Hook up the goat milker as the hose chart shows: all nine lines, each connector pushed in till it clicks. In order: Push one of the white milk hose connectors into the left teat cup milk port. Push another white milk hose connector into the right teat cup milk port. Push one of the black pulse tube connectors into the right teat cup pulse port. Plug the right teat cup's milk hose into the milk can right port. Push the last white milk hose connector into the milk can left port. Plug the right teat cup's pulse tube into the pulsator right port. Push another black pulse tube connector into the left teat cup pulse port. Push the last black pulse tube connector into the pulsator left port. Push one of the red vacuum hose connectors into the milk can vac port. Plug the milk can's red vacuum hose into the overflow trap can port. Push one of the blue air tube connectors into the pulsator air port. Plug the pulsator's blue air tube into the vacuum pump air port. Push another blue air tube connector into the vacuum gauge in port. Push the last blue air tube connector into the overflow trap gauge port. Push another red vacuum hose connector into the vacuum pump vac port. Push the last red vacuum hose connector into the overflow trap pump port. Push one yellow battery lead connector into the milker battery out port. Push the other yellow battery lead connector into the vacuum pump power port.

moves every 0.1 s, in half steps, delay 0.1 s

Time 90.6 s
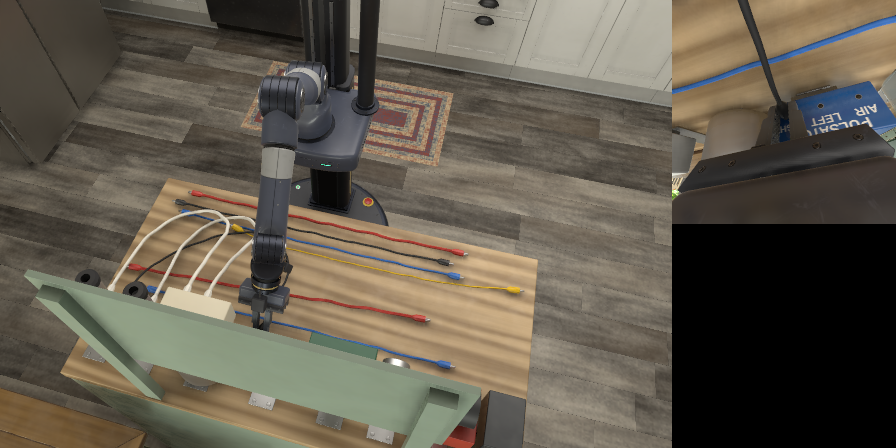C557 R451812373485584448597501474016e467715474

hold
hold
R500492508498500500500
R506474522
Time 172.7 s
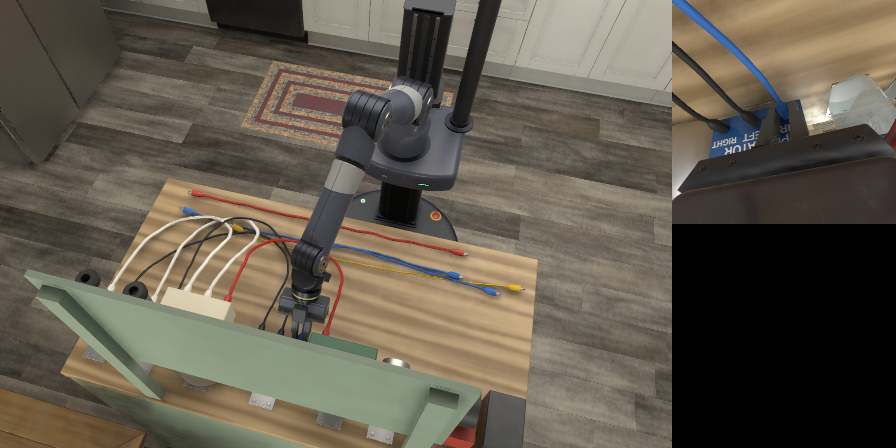C557 R475812367486585448597500474019e514716461

hold
hold
R502496504
R504478516498500500500
R511456530
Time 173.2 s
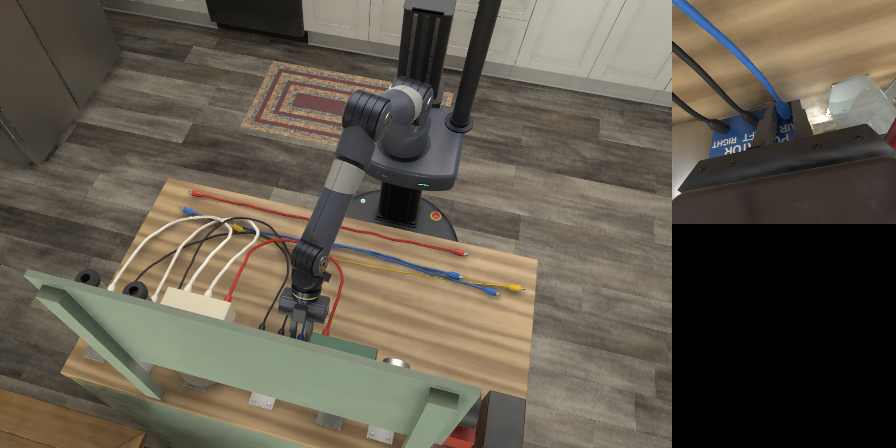C557 R475812367486585448597500474024e515714463

R523426543498494500500
R539404547500484500500
R557398549500472500500
R575414546500462500500
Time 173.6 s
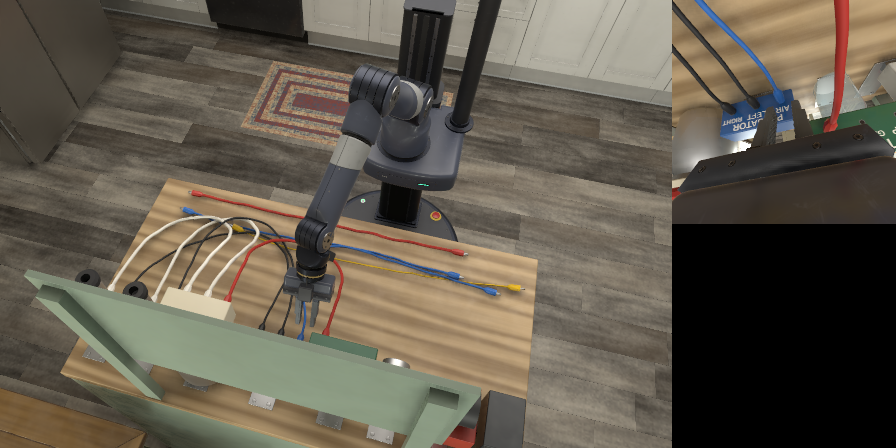C557 R481794376490584446598500482024e521699475

R599446542500458500500
R615484537502458498500
R623520533502456498500
R619540527500456500500
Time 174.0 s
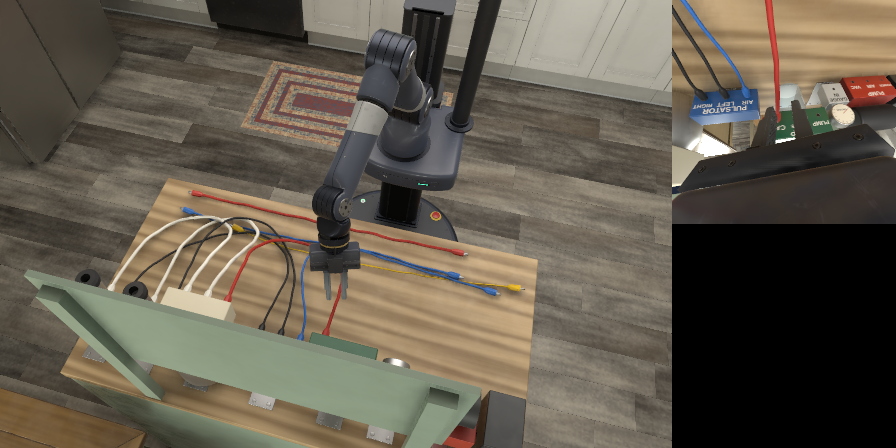C557 R503786385507584446599500513024e529691483

R621544525500456500500
R625540525500456498500
R625534527500458498500
R625530527500458498500
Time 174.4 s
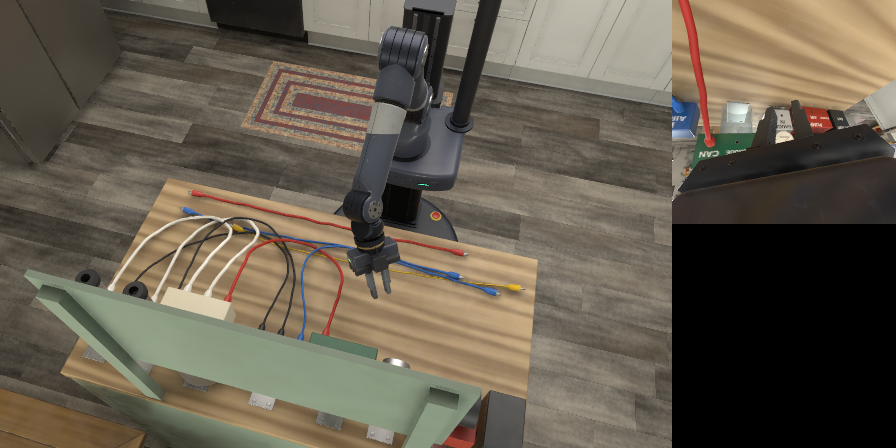C557 R530795391524584452590500545024e535691482

R623528527500458498500
R623528527500458498500
R625528525500458500500
R627528527500458500500
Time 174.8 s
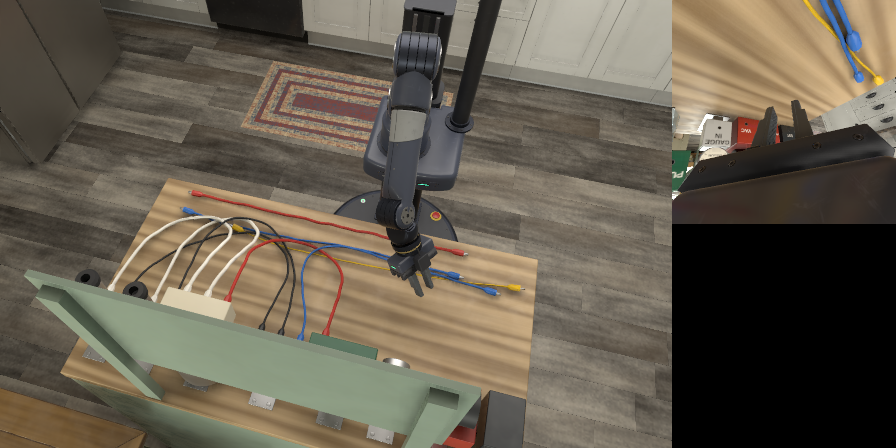C557 R558802396538584462571500570024e543692478

R621528527500458498500
R619526527500458498500
R607524522500464498500
R588520520500472498500
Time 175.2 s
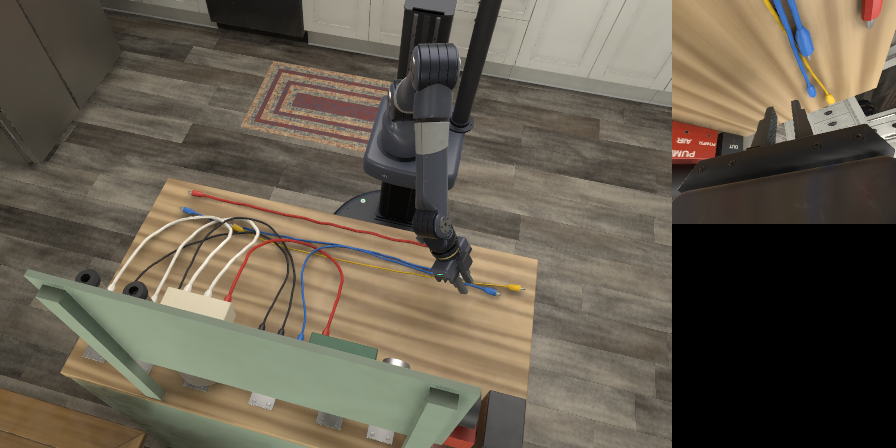C557 R585808402548584475546500589024e553696473

R560512515500482498500
R536506509500492500500
R516502504
R504500502
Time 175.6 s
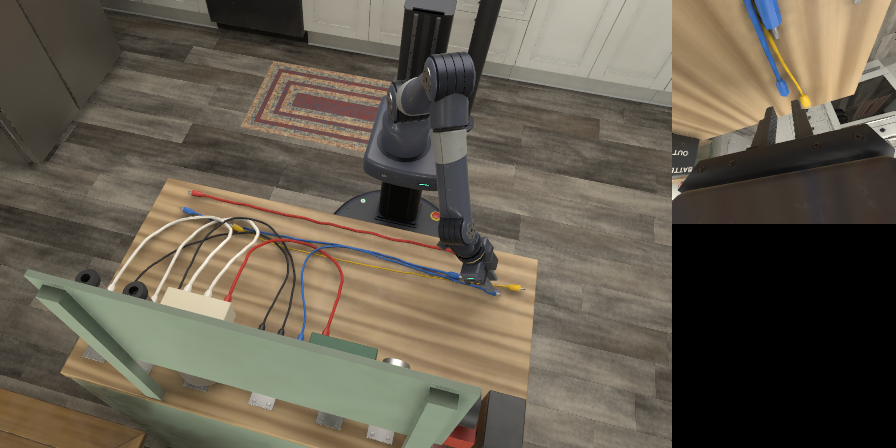C557 R597811404551584481535500594024e557698471

hold
hold
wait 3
R496498502
hold
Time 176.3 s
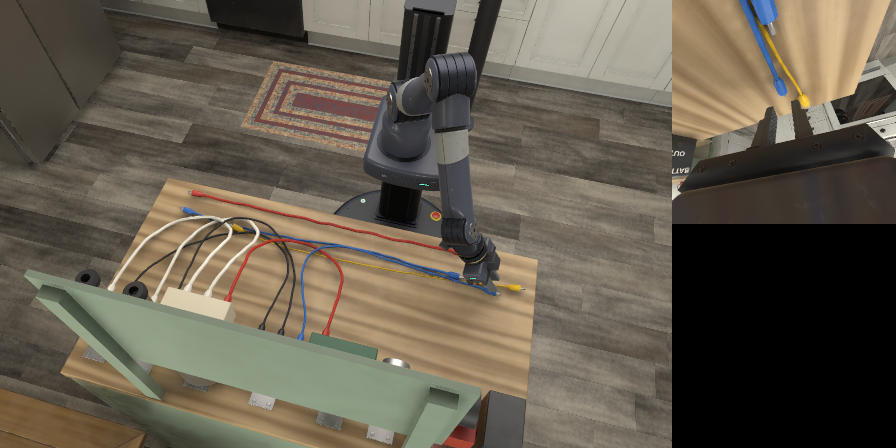C557 R597811404551584481535500594024e557698471

hold
hold
R500514502
R500532502
R500542502
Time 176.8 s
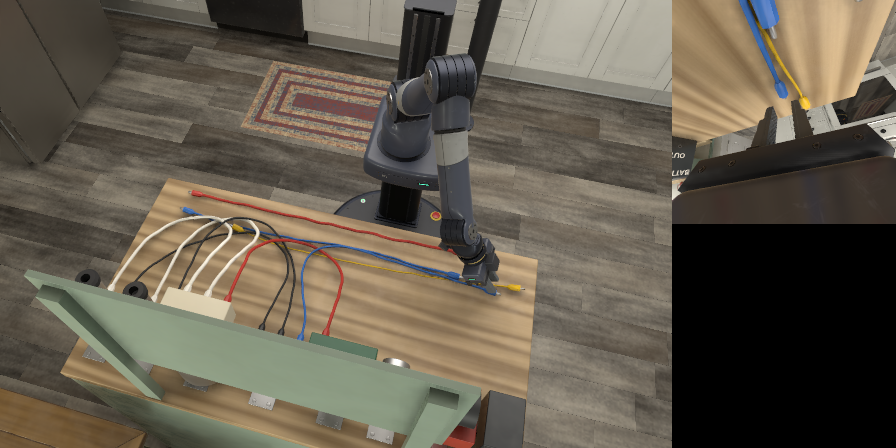C557 R597815404551584481535500594024e558700469

R500540500
R500528500
R500518502
R500510502498500500500
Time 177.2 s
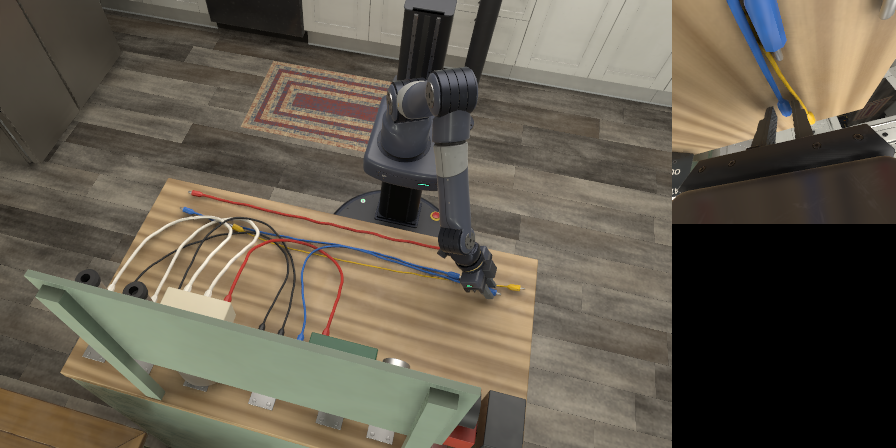C557 R597821404551584481535500593024e558703465

hold
hold
hold
hold
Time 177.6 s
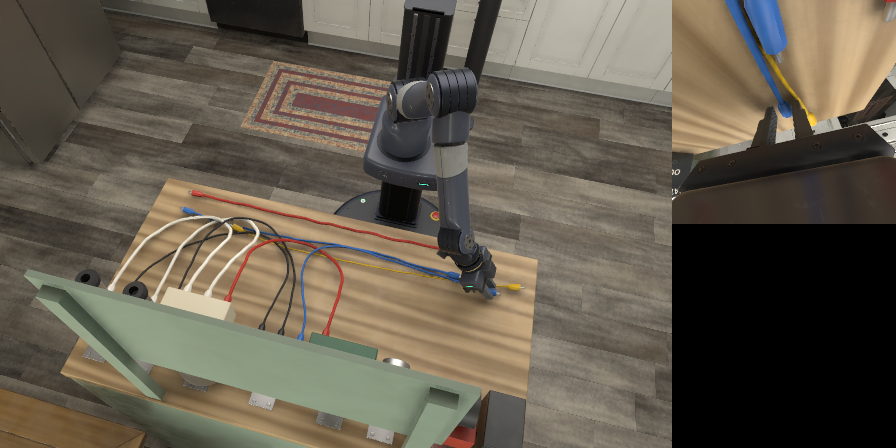C557 R597821404551584481535500594024e558703465

R500504504
R502502504
R502504504
R502506504
hold
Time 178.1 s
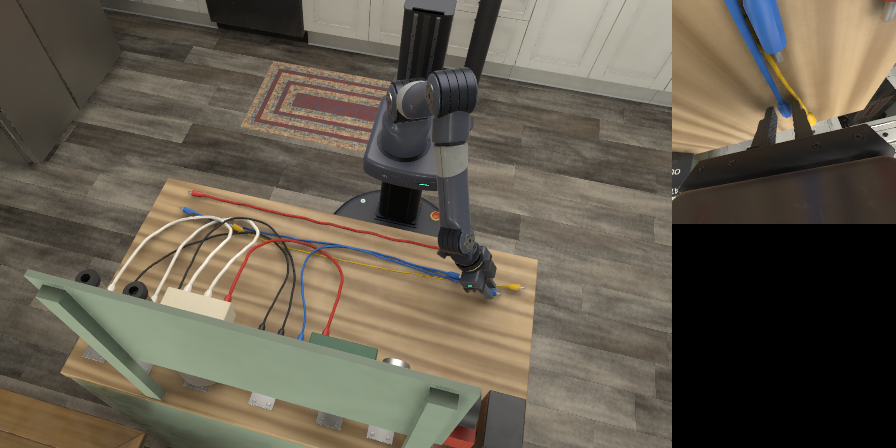C557 R597821404551584481535500594023e559703465

hold
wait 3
R502506504500500500477
hold
hold
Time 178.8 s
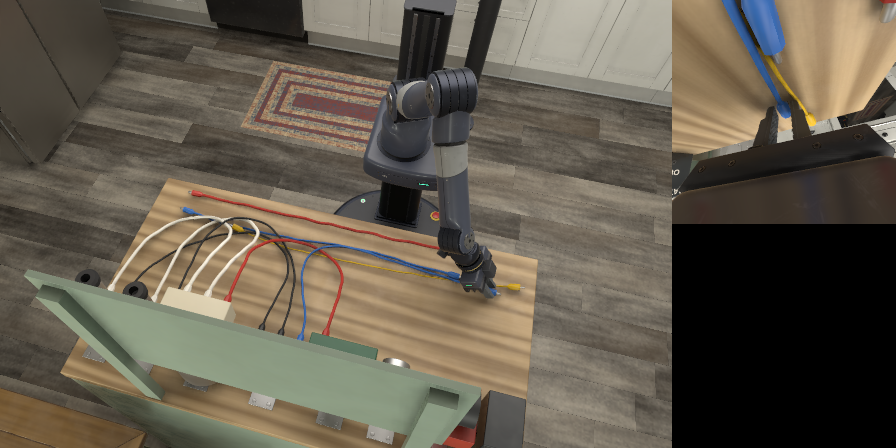C557 R597821405551584481535500594016e559703465

hold
hold
hold
R498480498
R496450496498504500500
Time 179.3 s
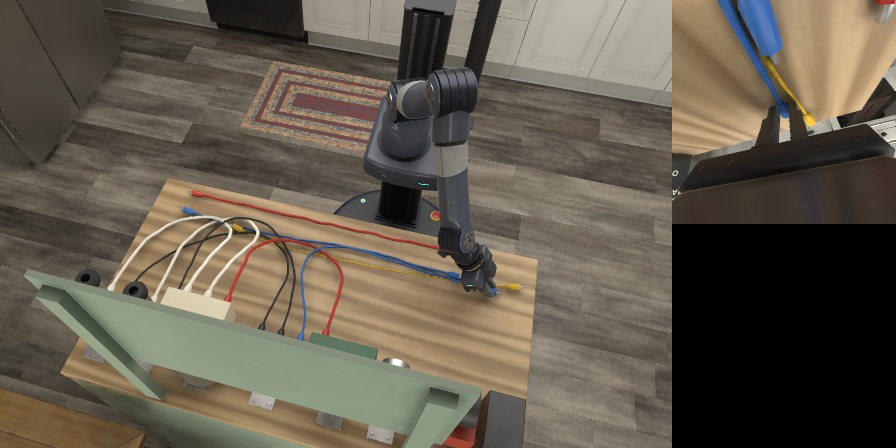C557 R597820405551584481535500594016e558702466

R496412498500516500500
R494386498500530500500
R492378498500536502500
R490376494500540502500
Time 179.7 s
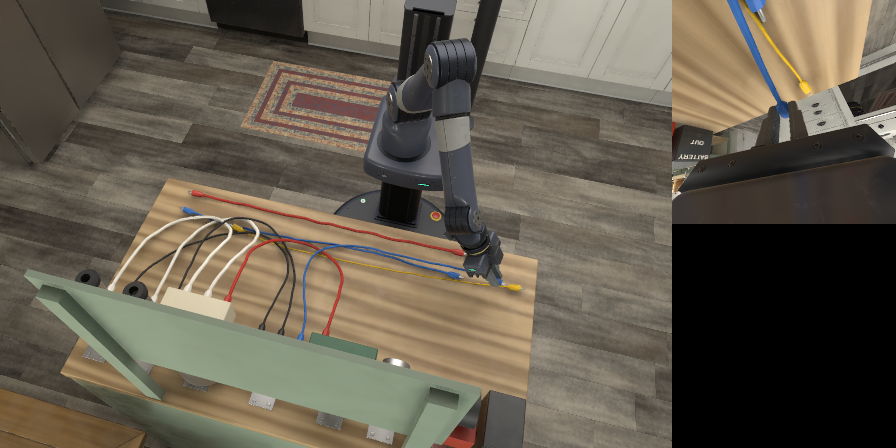C557 R596797403546584471553500585016e557690482

R488380492502540500500
R482378488500542500500
R472380481500542500500
R459390471500542500500
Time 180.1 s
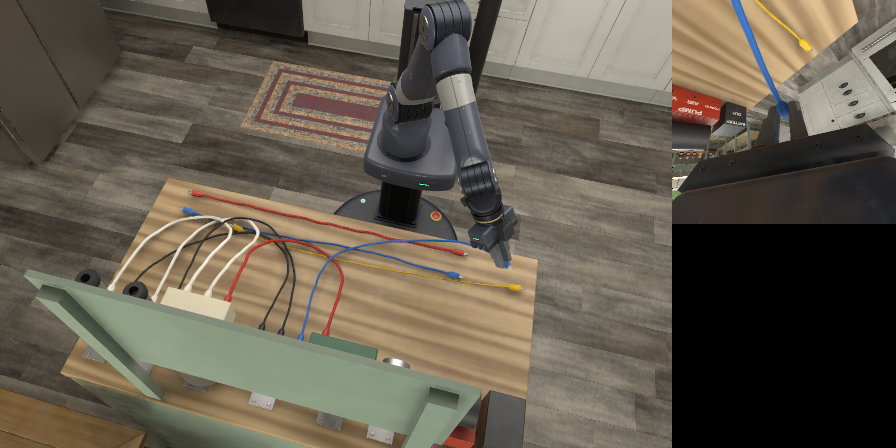C557 R593770400535584458576501565016e554683499

R439410455500542500500
R423436442500544500500
R416490432500544500500
R422542430500542500500
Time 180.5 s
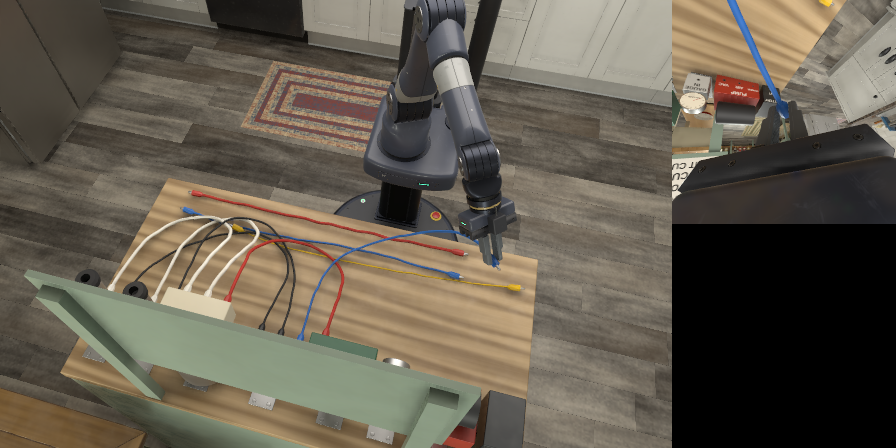C557 R578758388520584450593500537016e553683498

R436580433500542500500
R457598443498540500500
R469610449498542502500
R477612455498542502500
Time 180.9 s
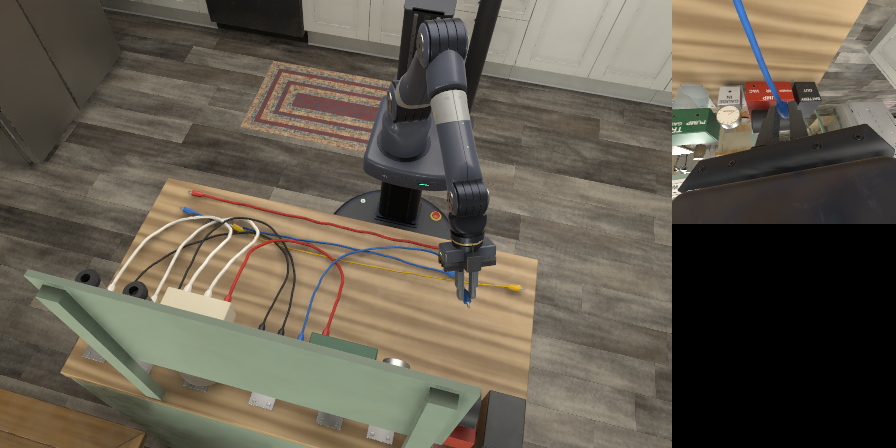C557 R567777374503584446600500506016e554690482

R479616454500542500500
R481606452500538500500
R481582444498530500500
R481552438498520500500
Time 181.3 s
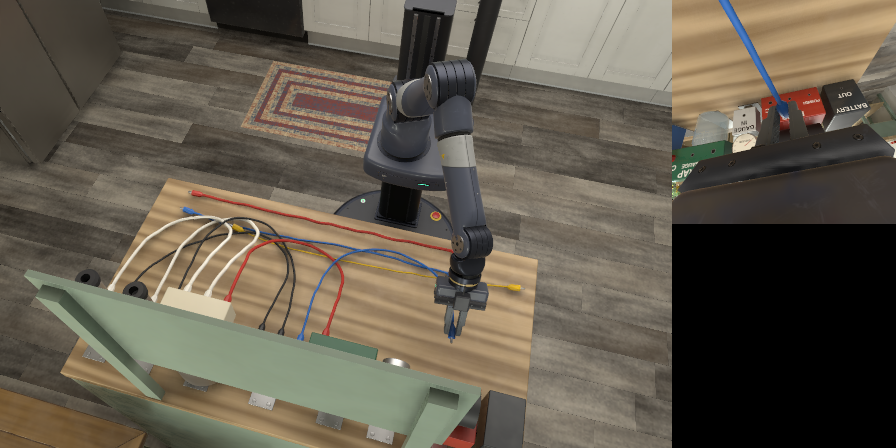C557 R563800363488584447598500479016e558704465

R483524452500510500500
R489508468
R496498486
R498498496
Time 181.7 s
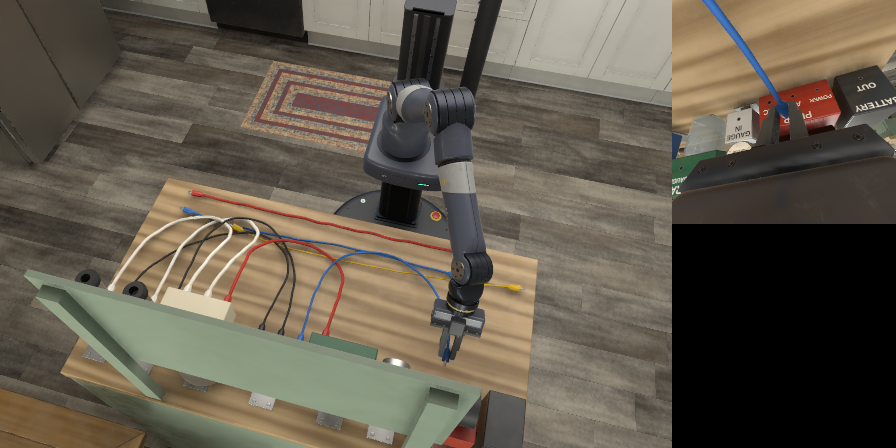C557 R560803354486584447597501474016e558710458

hold
hold
hold
hold
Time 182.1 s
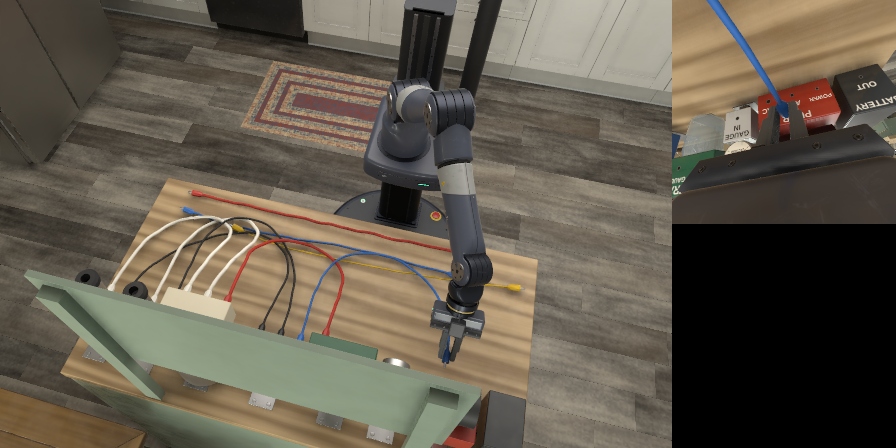C557 R560803354486584447597501474016e558711458

hold
hold
hold
R502512502
R506530500
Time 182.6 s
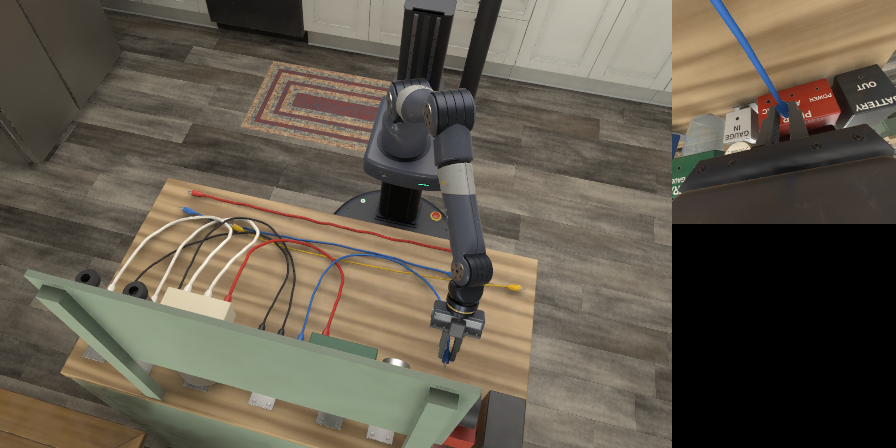C557 R560803354486584447597501474016e558711458

R508542496498500500500
R508544494
R506540492
R502532488
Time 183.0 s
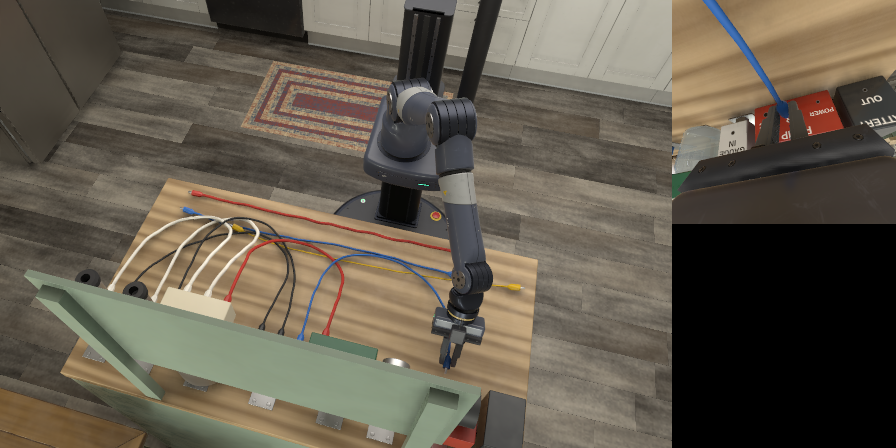C557 R562813353486584447597500475016e559717453

R500518486
R496508488
R494500488
R494498488
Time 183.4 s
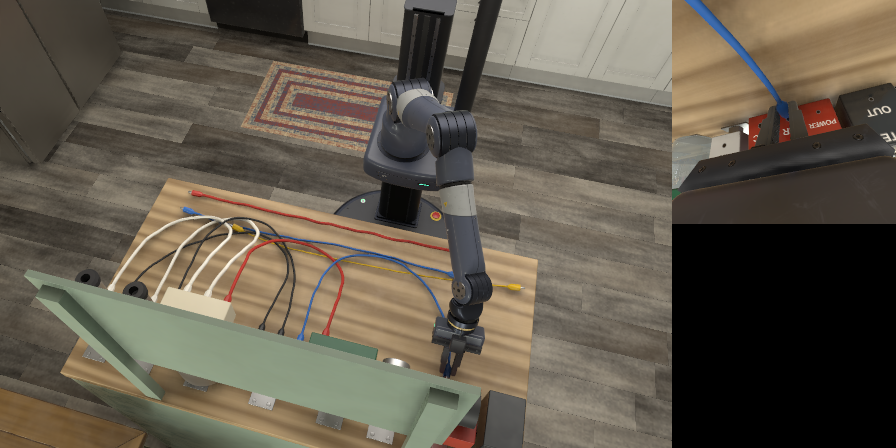C557 R562817349486584447597500474016e559721451

R496498486
R496498486
R494498486
R494498482498500498500
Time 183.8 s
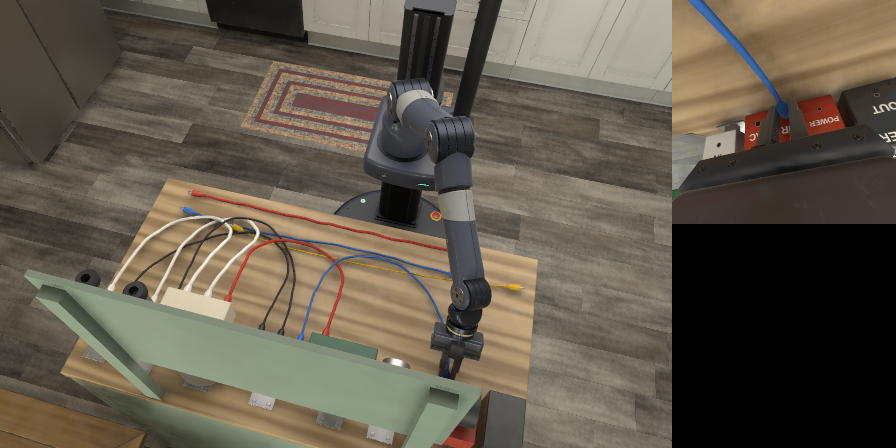C557 R561817346485584447597501474016e559724449

R494498480494500500500
R494498480
R494498482498500500500
R496496488504500498500
